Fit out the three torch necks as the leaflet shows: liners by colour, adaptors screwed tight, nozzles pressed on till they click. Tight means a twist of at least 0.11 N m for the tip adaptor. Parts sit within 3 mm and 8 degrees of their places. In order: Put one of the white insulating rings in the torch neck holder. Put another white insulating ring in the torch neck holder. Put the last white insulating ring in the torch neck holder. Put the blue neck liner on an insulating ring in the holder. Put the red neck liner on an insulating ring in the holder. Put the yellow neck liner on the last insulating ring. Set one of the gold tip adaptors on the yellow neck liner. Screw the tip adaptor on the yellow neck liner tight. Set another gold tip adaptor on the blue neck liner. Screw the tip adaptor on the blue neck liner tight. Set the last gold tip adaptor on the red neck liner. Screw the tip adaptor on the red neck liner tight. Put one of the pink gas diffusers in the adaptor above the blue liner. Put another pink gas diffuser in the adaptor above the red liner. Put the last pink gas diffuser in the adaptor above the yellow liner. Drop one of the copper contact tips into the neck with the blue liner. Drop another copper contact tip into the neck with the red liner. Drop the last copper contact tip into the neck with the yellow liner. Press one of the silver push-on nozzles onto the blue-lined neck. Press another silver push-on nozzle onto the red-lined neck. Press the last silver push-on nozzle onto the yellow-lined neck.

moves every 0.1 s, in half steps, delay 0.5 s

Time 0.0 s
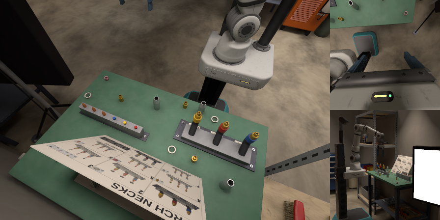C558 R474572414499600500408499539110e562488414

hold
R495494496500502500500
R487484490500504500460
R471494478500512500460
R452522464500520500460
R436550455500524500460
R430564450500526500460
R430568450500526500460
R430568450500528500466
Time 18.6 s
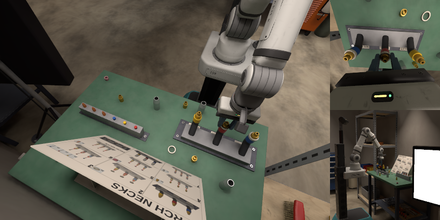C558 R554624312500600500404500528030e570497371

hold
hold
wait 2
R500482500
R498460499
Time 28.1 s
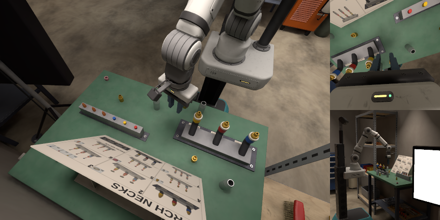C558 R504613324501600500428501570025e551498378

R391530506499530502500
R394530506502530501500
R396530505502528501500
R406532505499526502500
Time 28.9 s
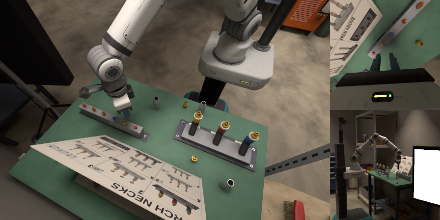C558 R459625327501600501464500593025e522518371

hold
hold
hold
hold
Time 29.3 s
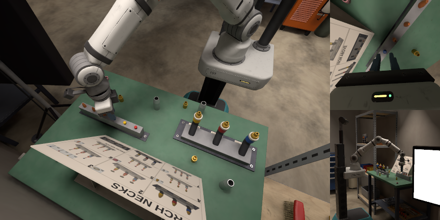C558 R449631328500600500473500596025e515526371

hold
R502514501
R502528501
R502534501
R502528501
R502516501
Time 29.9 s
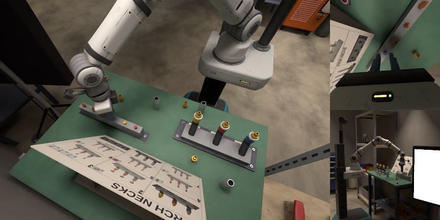C558 R449631327500600500473500596025e515526371

hold
hold
R500500500500500500475
hold
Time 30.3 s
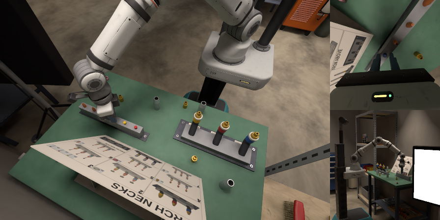C558 R449636328500600500473500596025e514528370

hold
hold
hold
hold
hold
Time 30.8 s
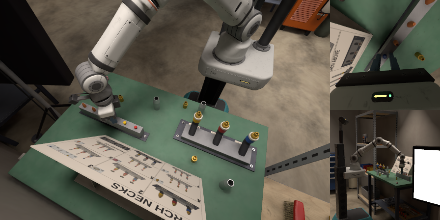C558 R449637328500600500473500596021e514528370

hold
R500482500
R500462500
R500440500
R502430501
R511422498501496498500
R526422495501492498500
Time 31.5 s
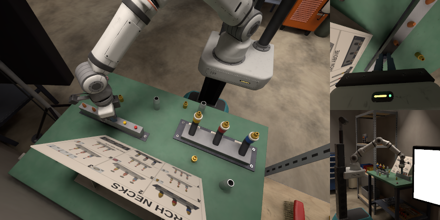C558 R449637328500600500473500596011e514528370

R560440487500484500500
R590462483500476500500
R607474480500470500500
R608476478501468498500
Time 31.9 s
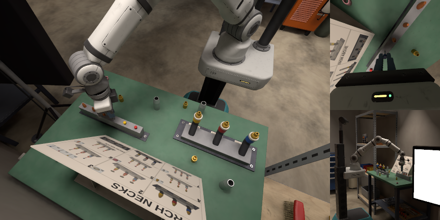C558 R449625328500600500473500596011e518522372

R608478478501470498500
R608478478500470500500
R610476480500470500500
R610476480500470497500
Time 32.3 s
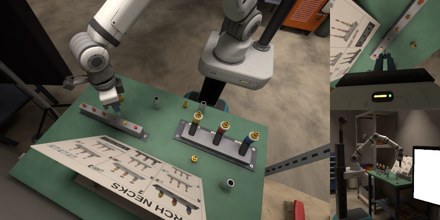C558 R463614325500600500460500592011e530511373

R608476478500470497500
R608478478501470498500
R610476480500468500500
R610476480500470500500
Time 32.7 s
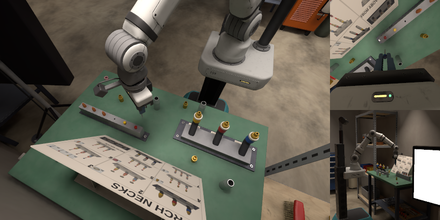C558 R485610320499600500441499581011e544502375

R608476478500470497500
R608478478500470497500
R608480478501470498500
R611480478500470500500
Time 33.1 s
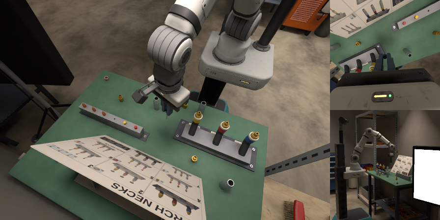C558 R508605316500600501425499566011e556496378

R611484478498468499500
R611488478500468497500
R611492478501470498500
R611498478501470498500
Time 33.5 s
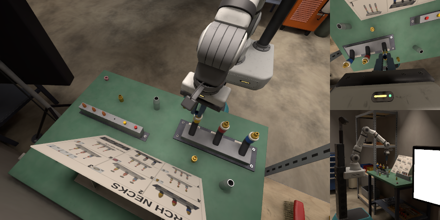C558 R530601311500600500412500548011e567493381

R607502480498470499500
R596504482498474499500
R567514487501482498500
R536522492501490498500
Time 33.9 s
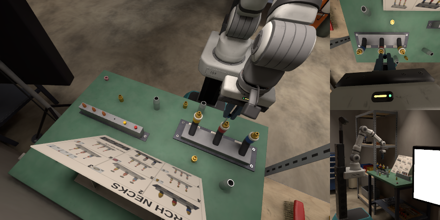C558 R553598307500600500404500528011e575491382

R514518495
hold
hold
hold
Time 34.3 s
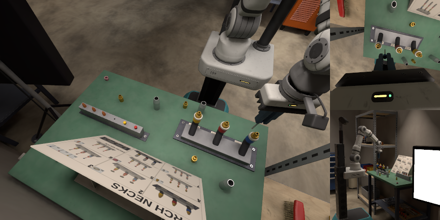C558 R574598303499600500400499508011e580492380

hold
hold
hold
R500502500
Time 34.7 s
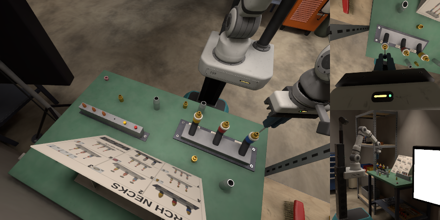C558 R577601302500600500400500506011e581492379

R500506500
R500510500
R499512502
R499512502
R500512500
R500510500
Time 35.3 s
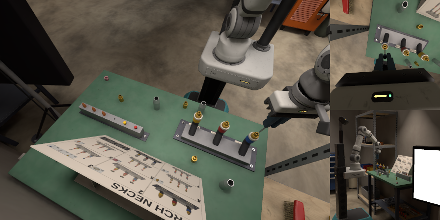C558 R577601302500600500400500506011e581493378

R500510500
R500510500
R500512500
R500512500
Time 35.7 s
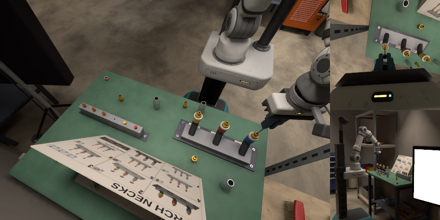C558 R576604302500600500400500506011e580493377

R500510500
R500510500
R500512500
R500512500
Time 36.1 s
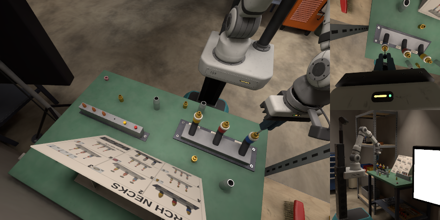C558 R576606302500600500400500506011e580494376

R500510500
R500510500
R500512500
R500512500
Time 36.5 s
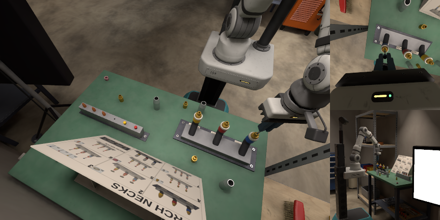C558 R576608302500600500400500506011e580494374

R499510502
R499510502
R500510500
R500512500
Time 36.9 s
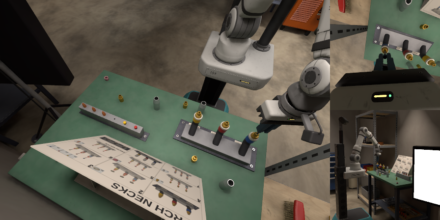C558 R576611302500600500400500506011e580495373

R500512500
R500510500
R500510500
R500508500
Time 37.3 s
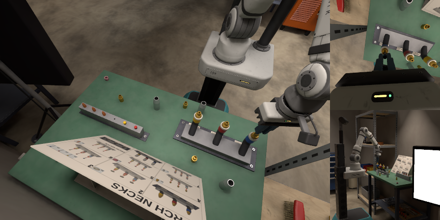C558 R576613302500600500400500506011e580495372

hold
hold
R500500500
hold
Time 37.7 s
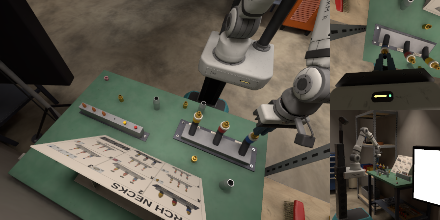C558 R576615302500600500400500506011e580496370

R500500500500498500513
hold
R500500500500500500500
hold
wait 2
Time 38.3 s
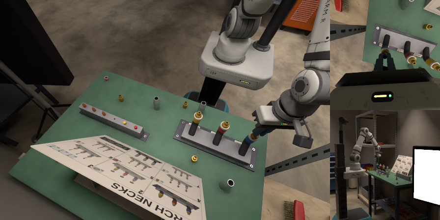C558 R576616302500600500400500505011e580496370

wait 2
R499480502
R492462501500502500500
R461454506500508500500
R427464511500516500500
R399482515500522500500
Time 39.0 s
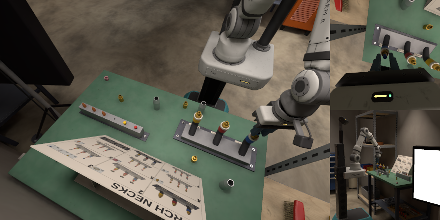C558 R576616302500600500400500505024e580496370

R389500515500524500500
R384510516500524500500
R384514516499526502500
R382518517500526503500
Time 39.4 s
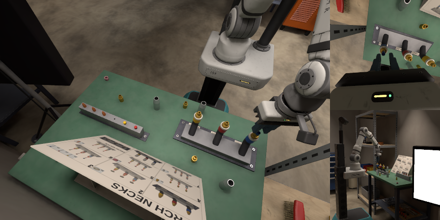C558 R572609303500600500400500509024e578494375

R385522517502526501500
R384528516500524500500
R385530517499524502500
R387528518500524503500
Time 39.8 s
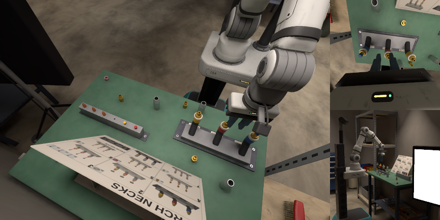C558 R549609306501600500403501526024e569495375

R386528515500526503500
R386530515500526500500
R385530517500524500500
R387528518500524503500
